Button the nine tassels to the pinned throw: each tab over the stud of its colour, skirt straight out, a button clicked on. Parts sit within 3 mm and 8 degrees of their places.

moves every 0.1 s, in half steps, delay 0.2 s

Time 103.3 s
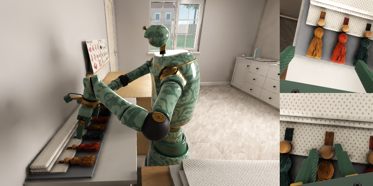C523 R412633439456588484466500594032e469583512 L438599380466594499496500600109e514570344

R498500500
R498504500
R498510500
R498514498
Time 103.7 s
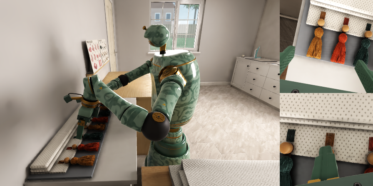C523 R412632438456588484465500594000e469582512 L438599380466594499496500600109e514570344

R500518498
R498522498
R498526498 L498502500
R496528500
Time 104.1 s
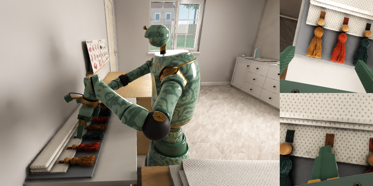C523 R411633438455588484466500594000e469582511 L438598380466594499496500600109e514570344

R496526498
R496522500
R500508500
R502494504
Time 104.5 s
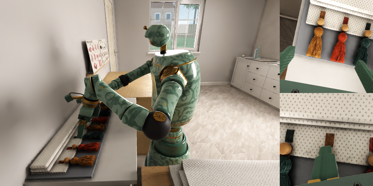C523 R411633438455588484465500594000e469582511 L438598381466594499496500600109e514570344

R505486520500502498500
R510478544500504498540
R517474575500506498540
R518472597500508496540
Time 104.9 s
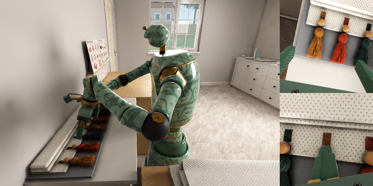C523 R412632441456589485466500594000e468583514 L438599380466594499496500600109e514570344

R521468613502510496540
R523464619502510496540
R523464621502510494530
R523464621502510494500
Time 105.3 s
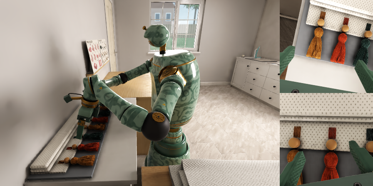C523 R416625462457589488472500596092e466584534 L438599380466594499496500600109e514570344

R525464623502510494500
R525464625502510494500
R523464623502510494500
R523462621502510494500
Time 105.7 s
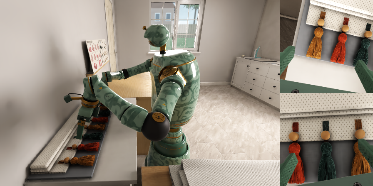C523 R421617488459591491479500598110e468581558 L438599380466594499496500600109e514570344

R523464621502510494500
R523464623500510494500
R525462623500510494500
R525462621502510494500
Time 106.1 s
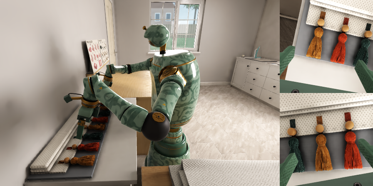C523 R426610515461592495486500599110e476574579 L438599380466594499496500600109e514570344

R523464617502510494500
R520468609500508496500
R517474585500506496500
R512482557502506496500
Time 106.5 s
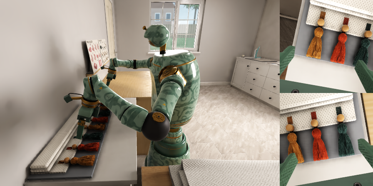C523 R431601542464593497494501600110e494565600 L438599380466594499496500600109e514570344

R505490528
hold
R502500502500500500500
hold
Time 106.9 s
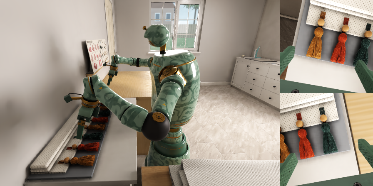C523 R433599550466594499497500600110e499563603 L438599380466594499496500600109e514570344

hold
hold
hold
hold
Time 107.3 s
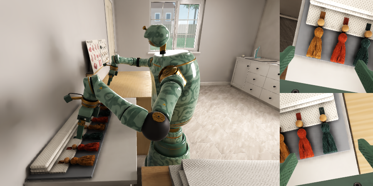C523 R433599550466594499497500600110e499563603 L438599380466594499496500600109e514570344

hold
hold
hold
hold
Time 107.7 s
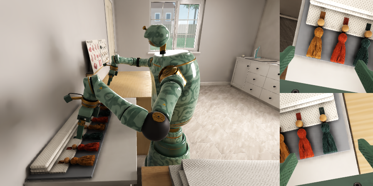C523 R433599550466594499497500600110e499563603 L438599380466594499496500600109e514570344

hold
hold
hold
hold
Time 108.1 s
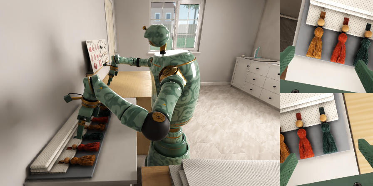C523 R433599550466594499497500600110e499563603 L438599380466594499496500600109e514570344

done
